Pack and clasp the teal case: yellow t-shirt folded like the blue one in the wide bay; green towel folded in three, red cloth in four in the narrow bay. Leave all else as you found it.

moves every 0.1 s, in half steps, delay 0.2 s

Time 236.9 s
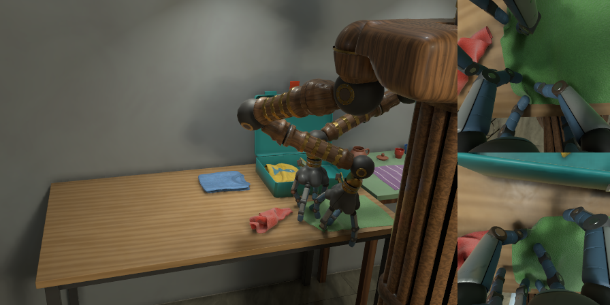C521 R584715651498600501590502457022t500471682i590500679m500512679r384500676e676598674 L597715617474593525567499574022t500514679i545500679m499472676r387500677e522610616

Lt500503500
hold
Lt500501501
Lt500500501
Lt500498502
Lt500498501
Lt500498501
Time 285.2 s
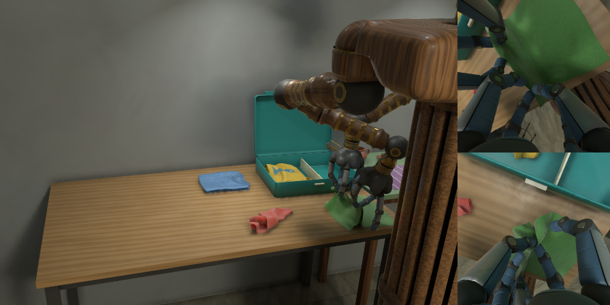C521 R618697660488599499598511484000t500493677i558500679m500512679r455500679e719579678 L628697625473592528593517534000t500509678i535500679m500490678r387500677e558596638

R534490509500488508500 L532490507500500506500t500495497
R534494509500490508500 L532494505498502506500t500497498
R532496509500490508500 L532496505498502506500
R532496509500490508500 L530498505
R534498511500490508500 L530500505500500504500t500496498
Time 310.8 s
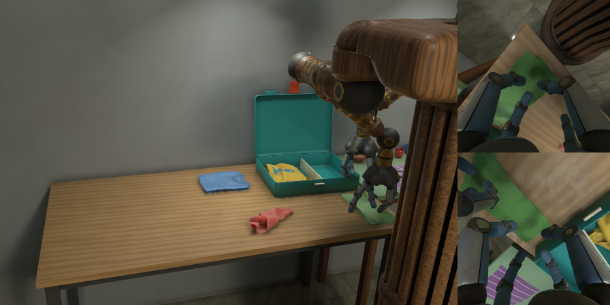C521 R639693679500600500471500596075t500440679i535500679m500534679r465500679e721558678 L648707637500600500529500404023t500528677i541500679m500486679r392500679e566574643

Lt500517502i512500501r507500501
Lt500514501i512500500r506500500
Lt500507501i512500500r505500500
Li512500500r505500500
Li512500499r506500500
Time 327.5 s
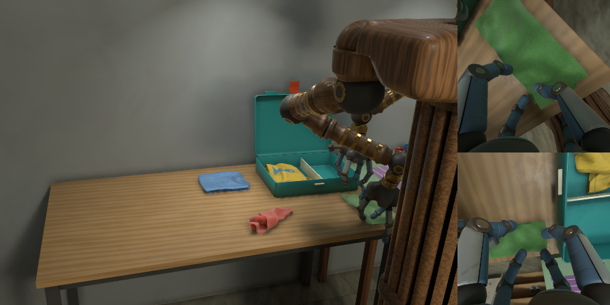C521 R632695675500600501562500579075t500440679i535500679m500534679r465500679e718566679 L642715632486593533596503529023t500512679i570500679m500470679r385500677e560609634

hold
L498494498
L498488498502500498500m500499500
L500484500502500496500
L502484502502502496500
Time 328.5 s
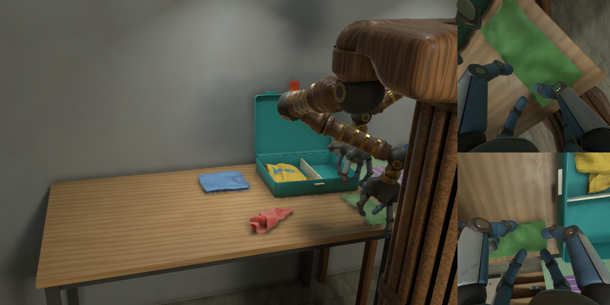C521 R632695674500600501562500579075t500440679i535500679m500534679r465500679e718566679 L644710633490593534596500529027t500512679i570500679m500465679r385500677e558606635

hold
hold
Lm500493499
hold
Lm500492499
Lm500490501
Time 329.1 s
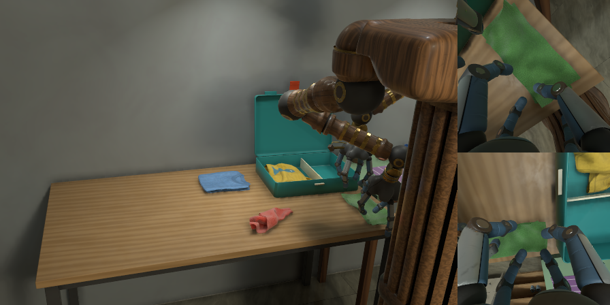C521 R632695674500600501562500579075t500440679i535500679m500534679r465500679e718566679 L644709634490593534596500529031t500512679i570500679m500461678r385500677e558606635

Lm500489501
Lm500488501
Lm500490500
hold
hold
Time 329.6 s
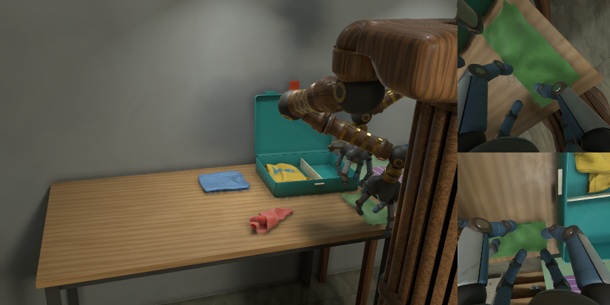C521 R632695675500600501562500579075t500440679i535500679m500534679r465500679e718566679 L644709634490593534596500529046t500512679i570500679m500446679r385500677e558606635

hold
hold
L502500500
L506502502
L508504502
L510504500
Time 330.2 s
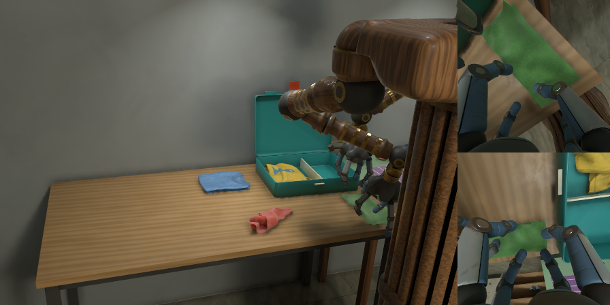C521 R632695675500600501562500579075t500440679i535500679m500534679r465500679e718566679 L645710634490593534596500529049t500512679i570500679m500443679r385500677e559606635

L506506500
L502508500
L500510498
L500510496
L500510496
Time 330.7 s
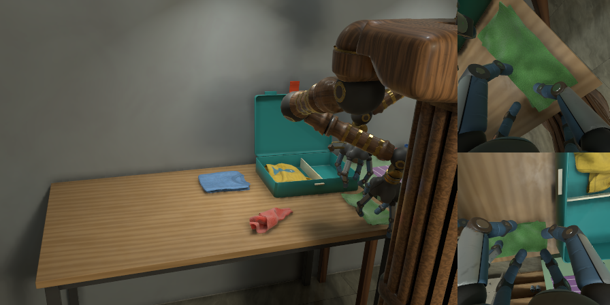C521 R632695675500600501562500579075t500440679i535500679m500534679r465500679e718566679 L647712635490593534596500529049t500512679i570500679m500443679r385500677e561608635

L500512498
L498510498
L498508498
hold
hold
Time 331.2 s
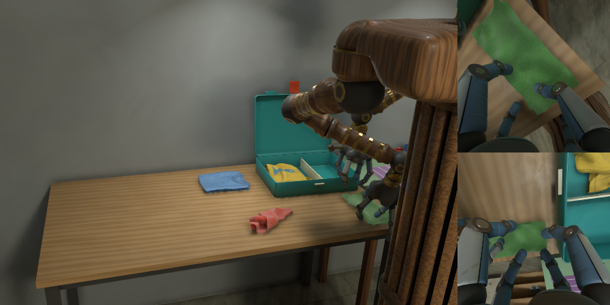C521 R632695675500600501562500579075t500440679i535500679m500534679r465500679e718566679 L647715635490593534596500529049t500512679i570500679m500443679r385500677e561609634

hold
Lm500510500
hold
Lm500510500
Lm500506500
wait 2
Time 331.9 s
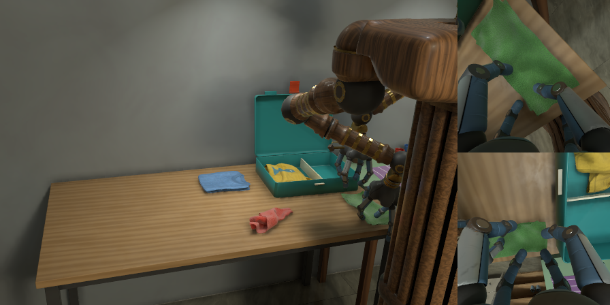C521 R632695675500600501562500579075t500440679i535500679m500534679r465500679e718566679 L647715635490593534596500529039t500512679i570500679m500453679r385500677e561609634

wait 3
Lm500507501
hold
Lm500507501
Lm500507501
Lm500507501
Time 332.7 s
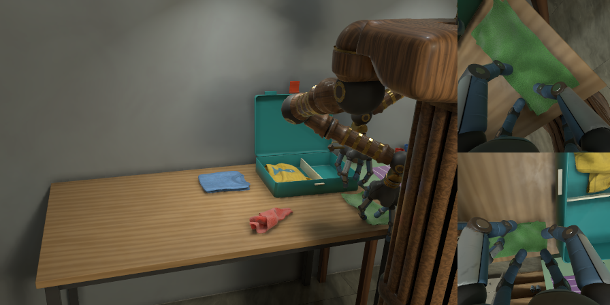C521 R632695674500600501562500579075t500440679i535500679m500534679r465500679e718566679 L647715635490593534596500529032t500512679i570500679m500460680r385500677e561609634

Lm499507501
Lm498509499
Lm497512497
Lm496513495
Lm496508495
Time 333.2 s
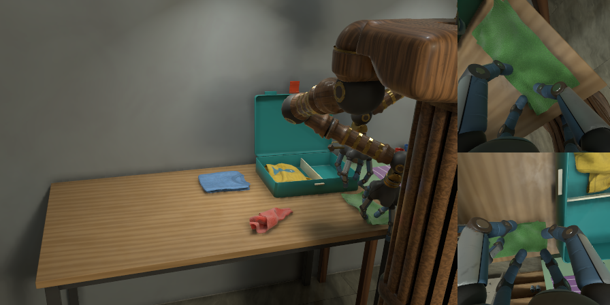C521 R632695674500600501562500579075t500440679i535500679m500534679r465500679e718566679 L647715635489593534596501529023t500512679i570500679m501469681r385500677e562609634

Lm500500498
Lm502494501
Lm502493502
Lm501495502
hold
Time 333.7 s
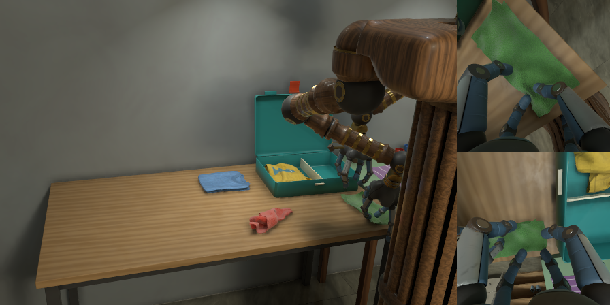C521 R632695674500600501562500579075t500440679i535500679m500534679r465500679e718566679 L647715635490593534596500529018t500512679i570500679m499474677r385500677e561609634

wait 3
Lm500507500
hold
Lm500507500
Lm500507500
Lm500507500
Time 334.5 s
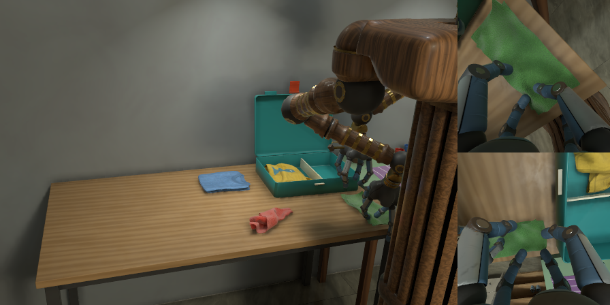C521 R632695675500600501562500579075t500440679i535500679m500534679r465500679e718566679 L647715635490593534596500529016t500512679i570500679m500476679r385500677e561609634

Lm500507499
Lm500507499
Lm500507499
hold
hold
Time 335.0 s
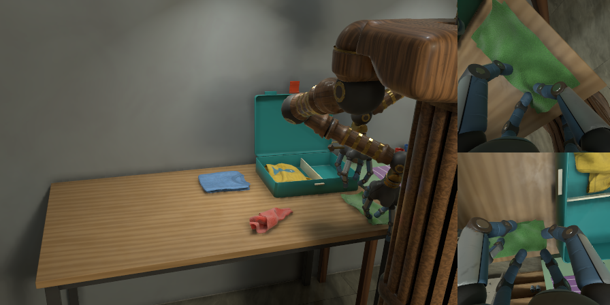C521 R632695674500600501562500579075t500440679i535500679m500534679r465500679e718566679 L647715635490593534596500529008t500512679i570500679m500484679r385500677e561609634

Lm500502500
hold
hold
Lt500493497m500510494
hold
hold
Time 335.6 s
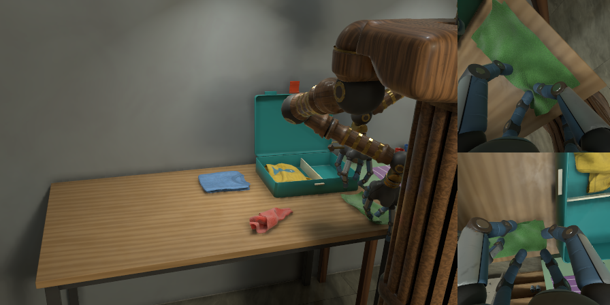C521 R632695674500600501562500579075t500440679i535500679m500534679r465500679e718566679 L647715635490593534596500529005t500512679i570500679m501487680r385500677e561609634

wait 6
Rt500502500i507500499m500493501r492500499
Rr491500500
Rt500502500i508500499m500493501r490500500
Ri510500500m500493500r489500501
Ri511500501m500493500r489500501
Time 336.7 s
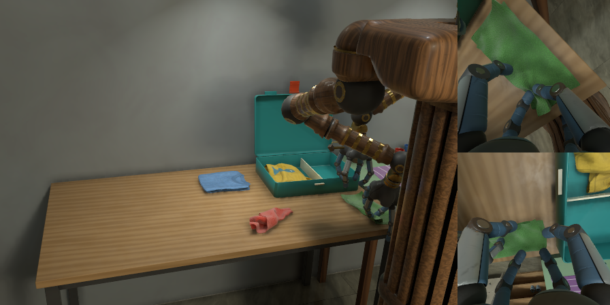C521 R632695675500600501562500579068t500442679i540500678m500529680r458500679e718566679 L647715635490593534596500529001t500510678i570500679m501489678r385500677e561609634

Ri511500501m500493500r488500501
Rm500493500r488500500
Rm500493500r489500500
Rm500492499r489500499
Rm500493498r491500499
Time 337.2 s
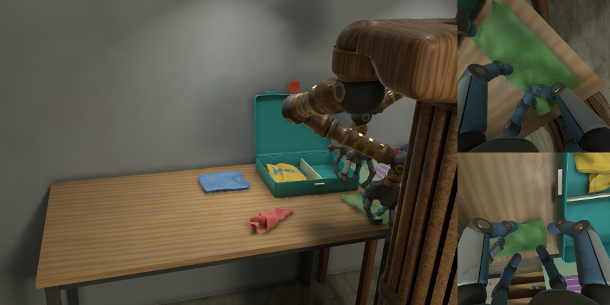C521 R632695674500600501562500579057t500442679i554500679m500519681r440500680e718566679 L647715635490593534596500529001t500510678i570500679m501489678r385500677e561609634

hold
Rm500498499
hold
R500498496500502500500r499500500 L498498498
R500500494500506500500 L496494498
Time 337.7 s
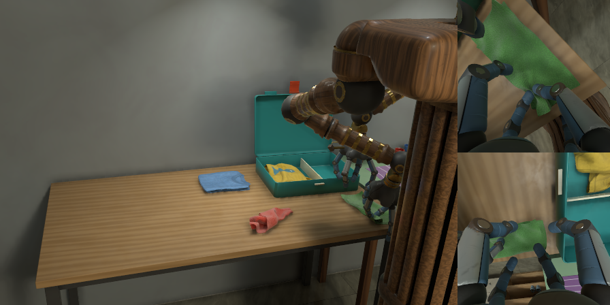C521 R632695675500600501562500579051t500442679i554500679m500512679r431500679e718566679 L647715635490593534596500529001t500510678i570500679m501489678r385500677e561609634

R502500494500510500500 L496492496
R504500492500512498500 L496490494
R504500492500514500500 L496488492
R504502492500514500500 L496490492
R506504492500514500500 L496492492
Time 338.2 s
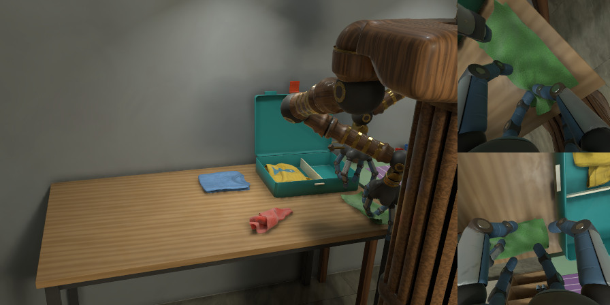C521 R633696673500600500569500572051t500442679i554500679m500512679r430500679e719567678 L646713634490593534596500529000t500509678i570500679m501489678r385500677e560608635

R506504490500514500500 L496494490
R504504490500514500500 L498496490
R504506490500516500500 L498496488
R504508492500516500500 L498496486
R504508492500514500500 L498498486
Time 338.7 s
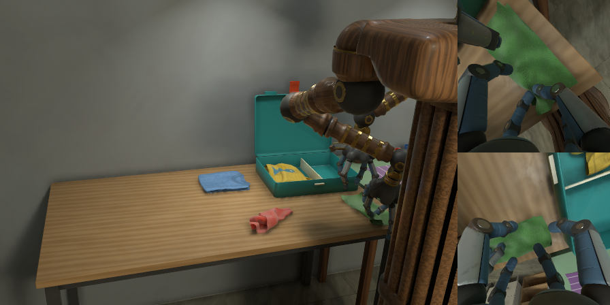C521 R635698671500600500580500560051t500442679i554500679m500512679r430500679e721569678 L646711632490593534596500529000t500509678i570500679m501489678r385500677e560608635

R504510492500514498500 L498498486
R504514492500514498500 L500498486
R504520492500514500500 L500498486
R504524492502512500500 L500498486
R502522494502510500500 L500498488
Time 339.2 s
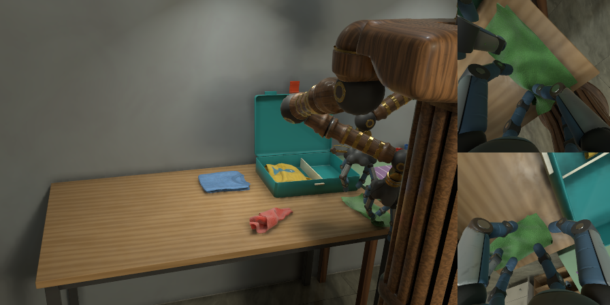C521 R637701670500600500587500550051t500442679i554500679m500512679r430500679e722573678 L646711629490593534596500529000t500509678i570500679m501489678r385500677e561609634

R500516494500506500500 L500498490
R500508496500504500500
hold
hold
R498500494
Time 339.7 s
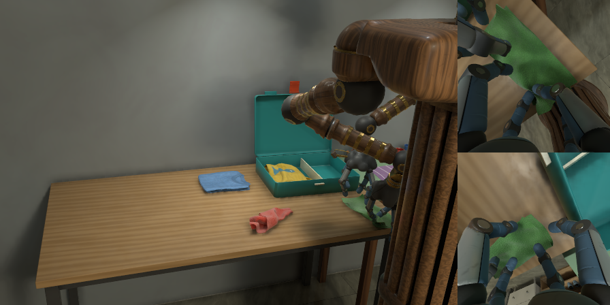C521 R637705669500600500589500545051t500442679i554500679m500512679r430500679e722576678 L646711627490593534596500529000t500509678i570500679m501489678r385500677e561610634

R496504492
R492508490
R490510490
R492512490
R492512492500502500500
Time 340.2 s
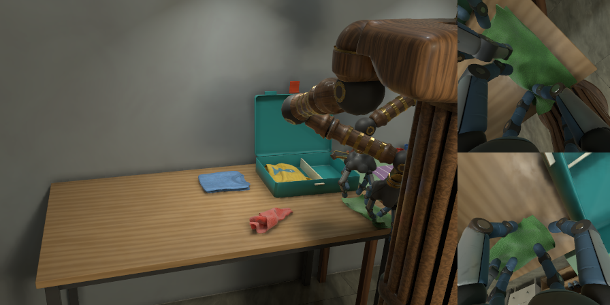C521 R636707668500600500589500545051t500442679i554500679m500512679r430500679e721578678 L646711627490593534596500529000t500509678i570500679m501489678r385500677e561610634

R494514492
R496514494
R496514496
R498514496
R498514496502502500500
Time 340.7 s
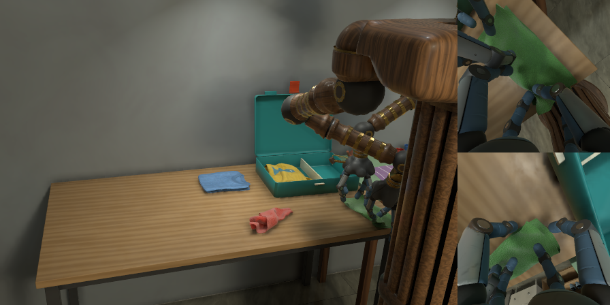C521 R635712667500600500590500544051t500442679i554500679m500512679r430501679e719581678 L646711627490593534596500529000t500509678i568499679m501489678r385500677e561610634

R498514498 L500498498502500500500
R498512498
R500510498
hold
hold
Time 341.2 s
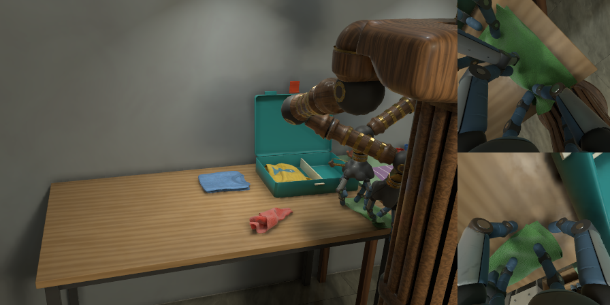C521 R635715667500600500590500544050t500442679i554500679m500512679r430500679e719584677 L646711627490593534596500529000t500509678i568498679m501489678r385500677e561610634

hold
L498498498
Rt500503500
Rt500515500
hold
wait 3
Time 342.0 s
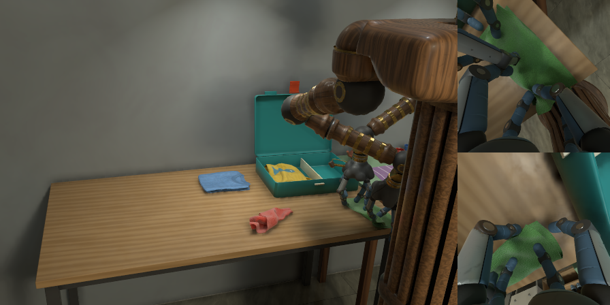C521 R635715667500600500590500544036t500456679i554500679m500512679r430500679e719584677 L646711627490593534596500529000t500509678i568499679m501489678r385500677e561610634

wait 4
Rt500511502
hold
Rt500514500
R498502498t500510498
hold
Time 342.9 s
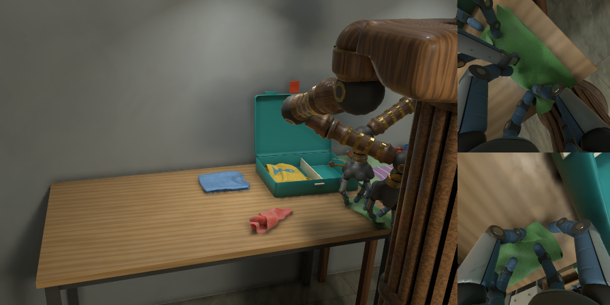C521 R635715667500600500590500544022t500471680i554500679m500512679r430500679e719584677 L646711627490593535596500529000t500509678i568499679m501489678r385500677e561610634

hold
hold
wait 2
Rt500510500
hold
Rt500510500
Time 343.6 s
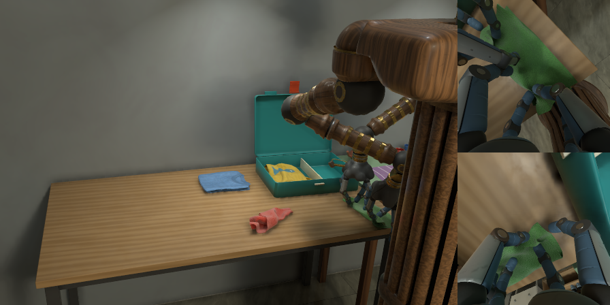C521 R635715667500600500590500544016t500477679i554500679m500512679r430500679e719584677 L646711627490593534596500529000t500509678i568499679m501489678r385500677e561610634

Rt500506499
hold
hold
hold
Rt500501500
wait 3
Rt500510495m500493497
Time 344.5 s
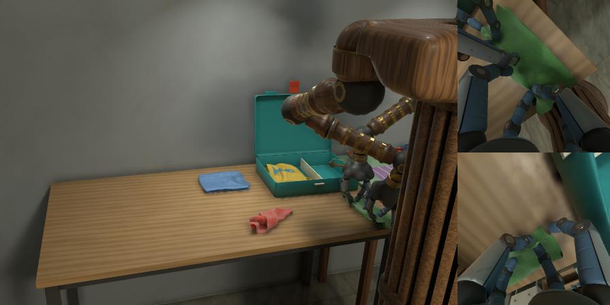C521 R635715667500600500590500544006t500487679i554500679m500512679r430500679e719584677 L646711627490593534596500529000t500509678i568499679m501489678r385500677e561610634

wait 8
Li489501501
Li493501503
Li493501503
Li491501501
Li488501500
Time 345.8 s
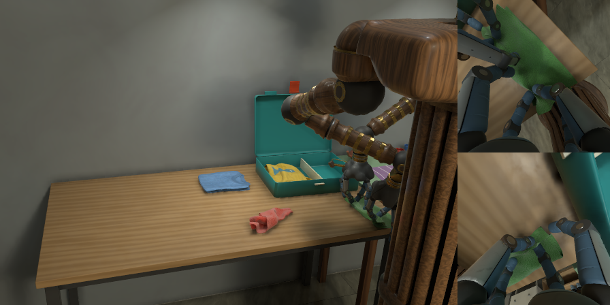C521 R635715667500600500590500544002t500490678i554500679m500512679r430500679e719584677 L646711627490593535596500529000t500509678i562499681m501489678r385500677e561610634

Li488501500
Li488501499
Li488501499
Li488500498
Li488500498
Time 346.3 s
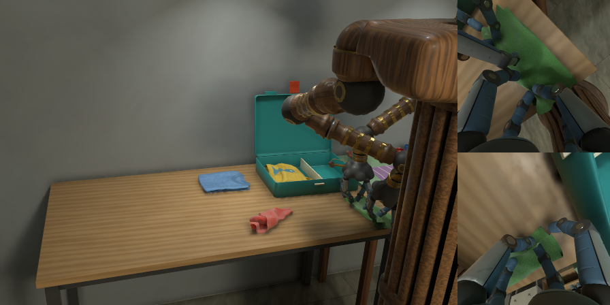C521 R635715667500600500590500544002t500490678i554500679m500512679r430500679e718584678 L646711627490593535596500529000t500509678i547500682m501489678r385500677e561610634

Li489500498
hold
hold
R500496498 L500494498
R500490498 L502488498498502500500
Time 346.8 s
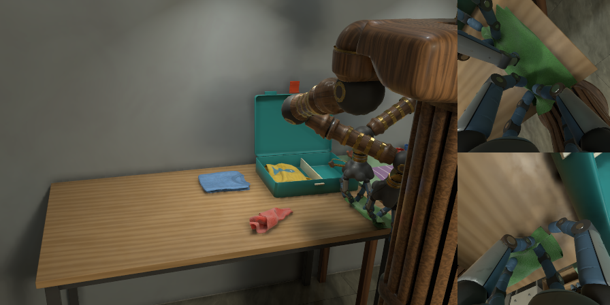C521 R635715667500600500590500543002t500490678i554500679m500512679r430500679e718584678 L646711627490593535596500529000t500509678i531500679m501489678r385500677e561610634

R500482498500498500500 L504484500
R500476498500496500500 L504480500498504500500
R502472500 L506474500498504502500
R504468500500498500500 L508472502496504502500
R506466500500496500500 L512472502494508502500
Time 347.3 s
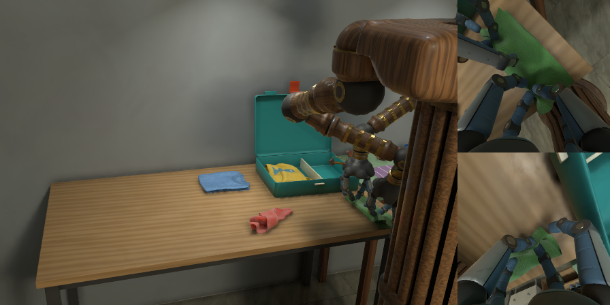C521 R635711667500600500589500545002t500491678i554500679m500512679r430500679e720580678 L647707627490594533596500527000t500509678i530500679m501489678r385500677e562606636

R506466502500494500500 L512470504494510500500
R508466502500494500500 L514470504494510500500
R512466502500494500500 L514472504492508500500
R514466502500492500500 L514472504492508502500
R516466506500492500500 L512472506492510502500
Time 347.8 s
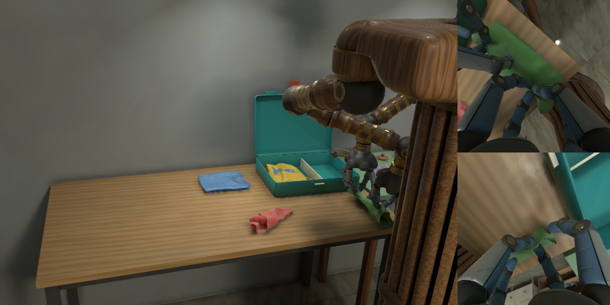C521 R637702668500600500587500549002t500491678i554500679m500512679r430500679e724572678 L651699629492595529598503519000t500509678i530500679m500489678r385500677e562600638

R516468506500492498500 L510472506492510500500
R514468504500492498500 L510470504494508500500
R510468504500492500500 L506470504494508500500
R510466504500492500500 L504470506492510500500
R506466506500492500500 L502470508492508500500
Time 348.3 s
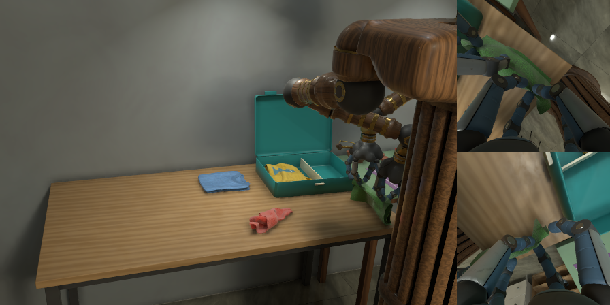C521 R642693670500600500583500556002t500491678i554500679m499512679r430500679e728564676 L654692630493597522599505510000t500509678i530500679m500489678r385500677e562594640

R504468508500494500500 L502470508494508500500
R502468510500496500500 L502470510494508498500
R502468512500494498500 L500470512494508498500
R502466514500494498500 L498470514494508500500
R500466516500494500500 L498468516494508500500
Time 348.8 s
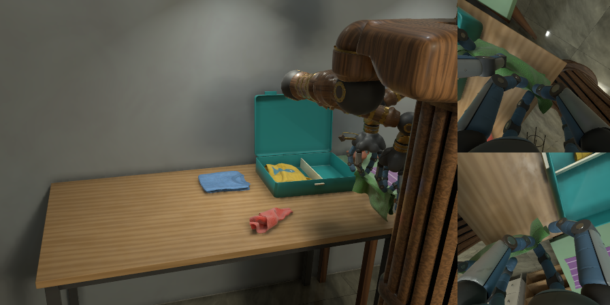C521 R643684673500600500579500561002t500491678i554500679m499512679r430500679e731556675 L655684633496599516600504501000t500509678i530500679m500490678r385500677e559587640

R498470516500494500500 L498470516494506500500
R498472516500496500500 L496472516494506500500
R496474514500496500500 L496474514494506500500
R496476512500496500500 L496478512496506500500
R498482508 L496484508498504500500
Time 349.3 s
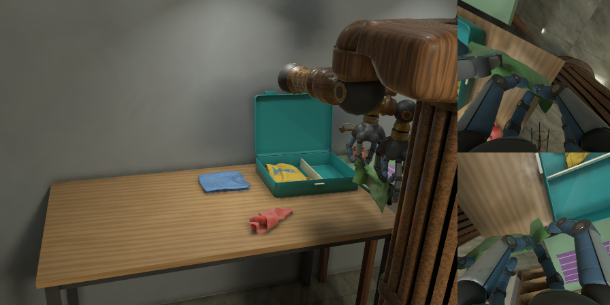C521 R643676678500600500576500565002t500491678i554500679m499512679r430500679e732551674 L654676638497599511600504494000t500509678i530500679m500490678r385500677e556582640

R498488506500498500500 L496488506498502500500
R498492502
R498496500
hold
hold
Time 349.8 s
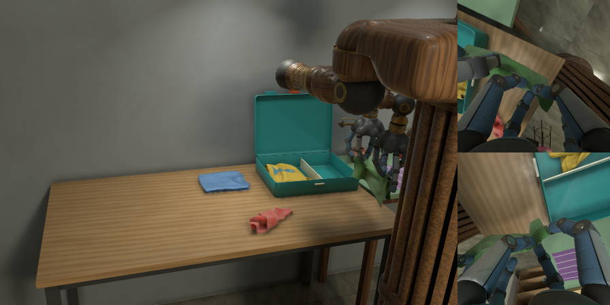C521 R643673680500600500575500567002t500491678i554500679m499512679r430500679e732549674 L654673640497600509600504491000t500509678i530500679m500490678r385500677e555580640

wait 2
Lr503500501
Lr509500503
Lr517500506
Lr517500505
Lr518500504
Lr518500504
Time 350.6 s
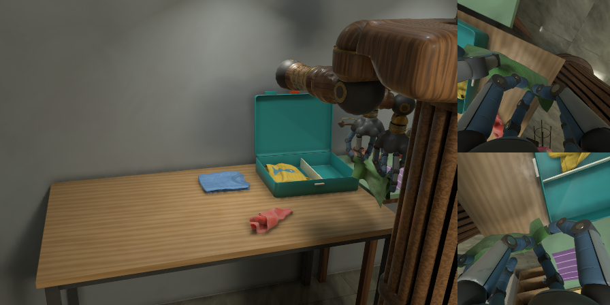C521 R643673680500600500575500567002t500491678i554500679m499512679r430500679e732549674 L654673640497600509600504492000t500509678i530500679m500490678r400500682e555580640

Lr518500503
Lr518500502
Lt500494496r518500501
Lt500494497r518500500
Lt500496498r518500499
